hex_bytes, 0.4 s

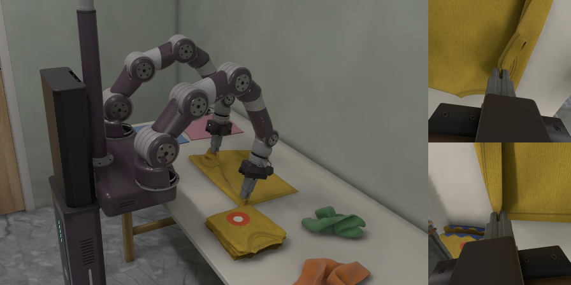R 133 827 1356, -29 94 -17, 82 33 47, 4. L 25 794 1648, -15 98 -8, -85 -18 -49, 4. Base. Camera 1648, 1 42 91, 100 -3 0

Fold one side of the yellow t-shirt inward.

80089C85E8E08047FFFD780965F98A7927FD7FFFA8800800800
